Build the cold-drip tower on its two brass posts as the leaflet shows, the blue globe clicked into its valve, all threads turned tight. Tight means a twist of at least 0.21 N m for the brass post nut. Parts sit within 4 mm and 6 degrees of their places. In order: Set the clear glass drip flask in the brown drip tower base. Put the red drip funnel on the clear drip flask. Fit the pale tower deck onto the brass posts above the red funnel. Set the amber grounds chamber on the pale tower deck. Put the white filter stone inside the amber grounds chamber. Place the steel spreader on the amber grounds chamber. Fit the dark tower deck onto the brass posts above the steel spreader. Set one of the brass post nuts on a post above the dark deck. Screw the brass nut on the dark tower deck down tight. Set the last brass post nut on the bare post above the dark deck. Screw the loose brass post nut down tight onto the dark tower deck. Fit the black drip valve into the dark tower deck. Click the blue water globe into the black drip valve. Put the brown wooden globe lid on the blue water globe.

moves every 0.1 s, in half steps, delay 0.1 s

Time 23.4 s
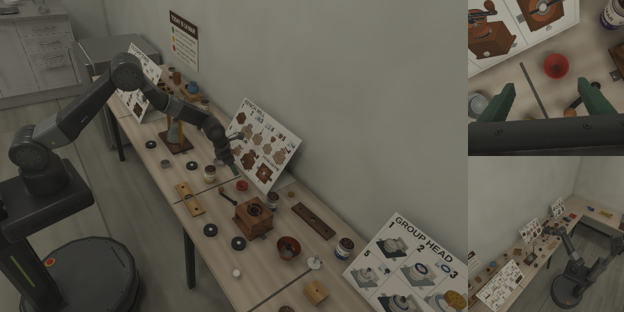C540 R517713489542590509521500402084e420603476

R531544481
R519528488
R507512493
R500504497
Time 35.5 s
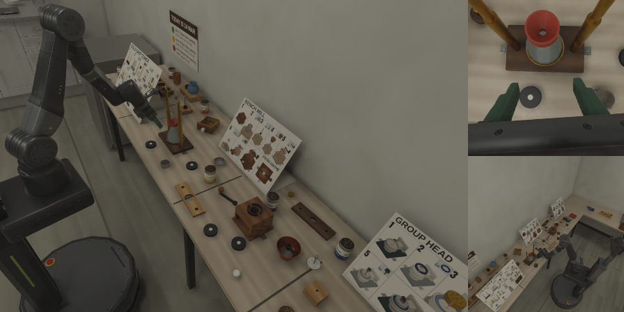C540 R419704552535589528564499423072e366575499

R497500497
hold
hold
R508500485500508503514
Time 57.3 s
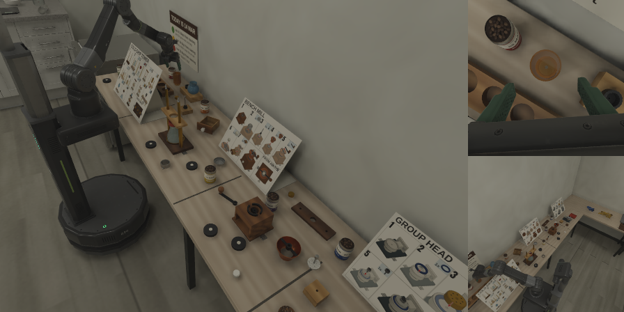C540 R412710732513593535594500466084e358595657

R500504497500498500500
R499498499
R499498499
R500500500
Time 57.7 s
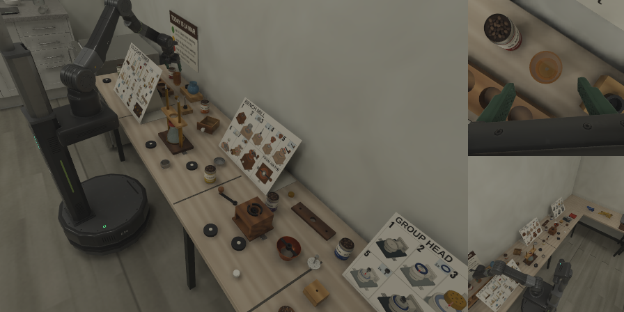C540 R412712733512593535595500468084e359597658

R505508509
R507520520
R511536530
R511546533
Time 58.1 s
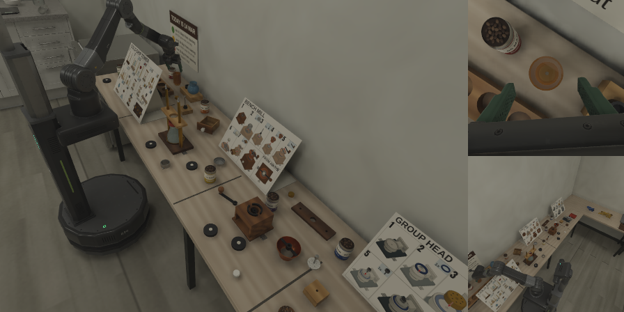C540 R413715736512593535595500467084e360600660

R509552525
R504550510
R501542501
R501532499
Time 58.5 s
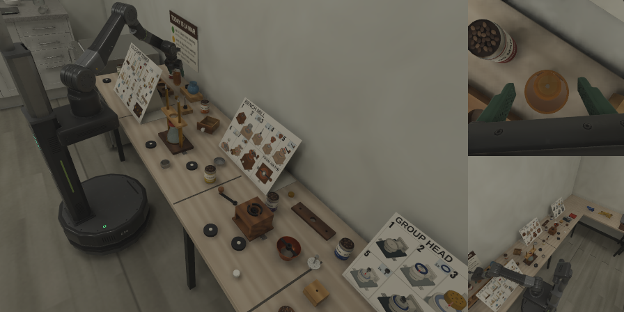C540 R415726741512593535595500467084e362609666

R500518497
R500504497
hold
hold
R499498499500500500460
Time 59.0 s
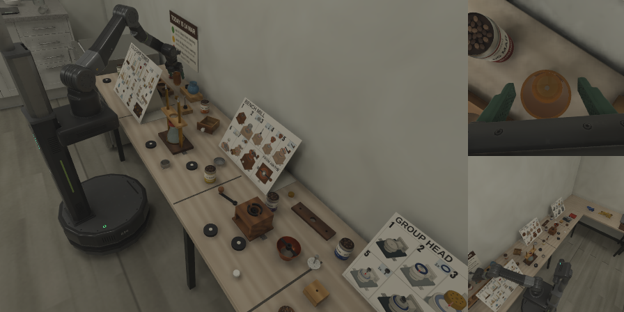C540 R415730741512593535595500467084e363612668

R499498499500500500460
R500498497500500500460
hold
R500498497501500499460
R499498499501500499490
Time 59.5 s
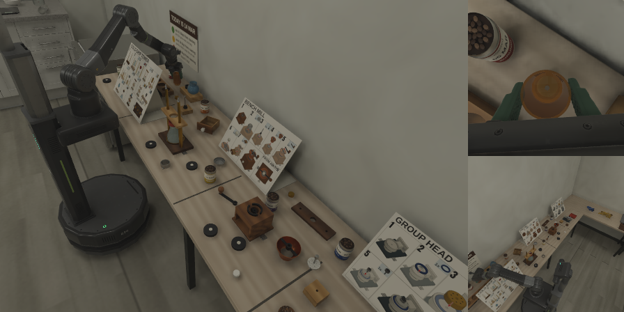C540 R415730741512593535595500467055e363612668

R499498499500500500490
R499498499500500500490
R500490497
R500476497
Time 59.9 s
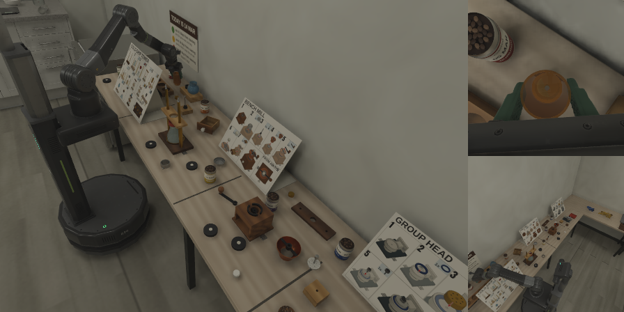C540 R415730741512593535595500467055e363612668

R502452496
R502430490501502501500
R503412479500506500500
R505402466500510500500
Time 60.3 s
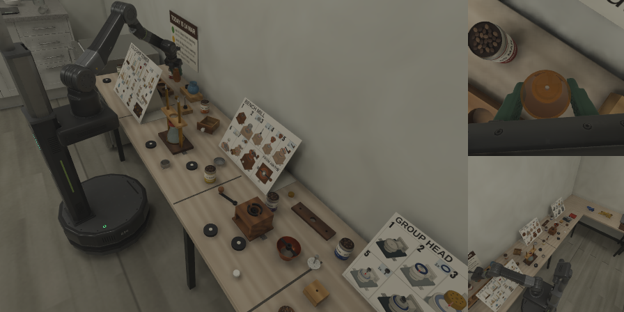C540 R415721740512593536594500467055e362606665

R508402452500514500500
R512408441500514500500
R514418429500514500500
R513430416500516500500
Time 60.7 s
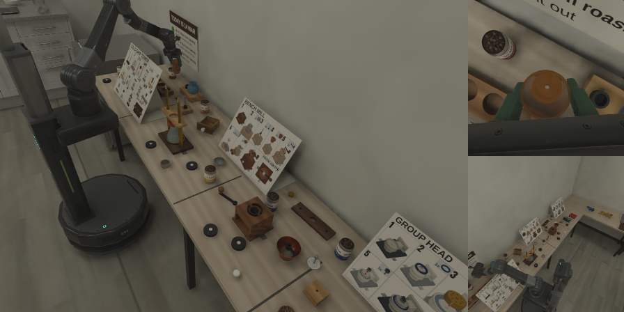C540 R417701731516593534591500459055e358592654

R515444406500516500500
R517456402500516500500
R520466396500516500500
R517474393500516500500
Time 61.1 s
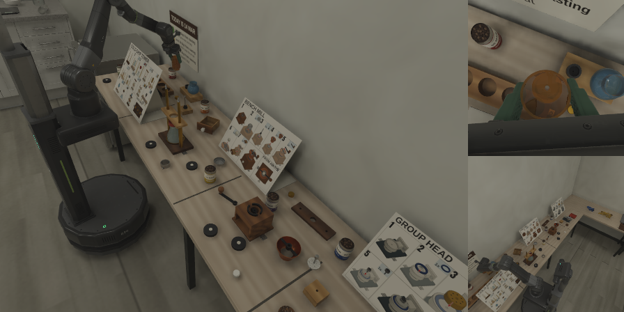C540 R420689712520592533586500448055e356580640

R517478393499516501500
R519480392499516501500
R519482392499516499500
R519482392499516499500
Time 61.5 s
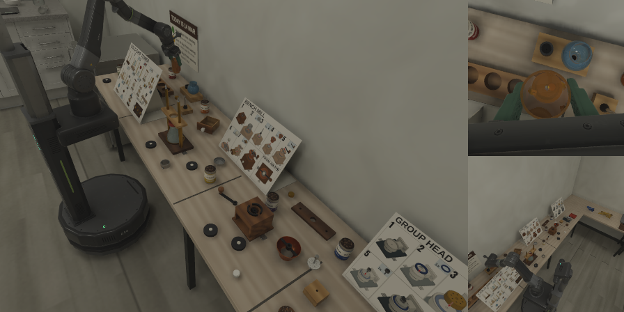C540 R424684689523593530579501438055e354572626

R517482393500518500500
R519482392500518500500
R519482392500516500500
R517482393500516500500
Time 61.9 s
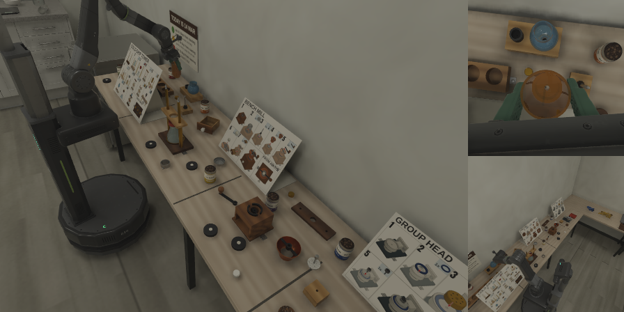C540 R429681666527593527570500429055e352567614

R517482393499518499500
R516482392497518500500
R510484392499518501500
R505486391500518500500
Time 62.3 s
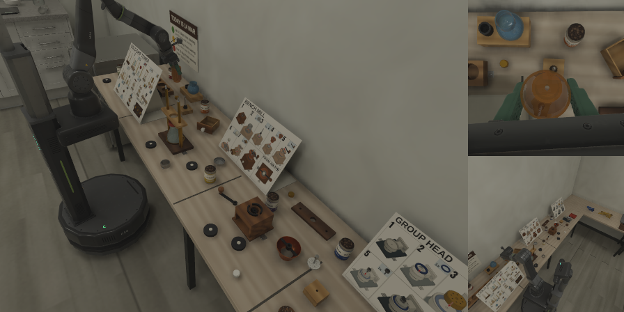C540 R433677644530593523561500421055e349563604

R495490392499518499500
R480492394499520499500
R463496399500520500500
R449500404500520500500
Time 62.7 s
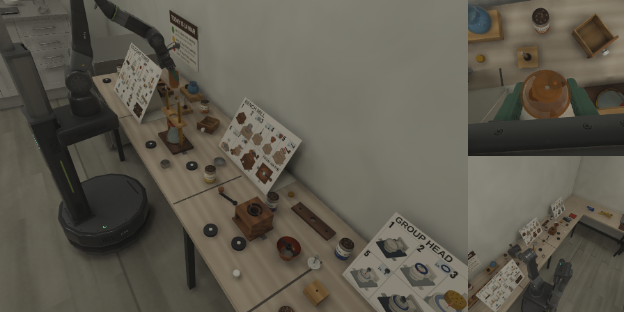C540 R432675623532593520551500414055e344560595

R441502407499520501500
R440504409499520501500
R446504406500520500500
R453506402500518500500
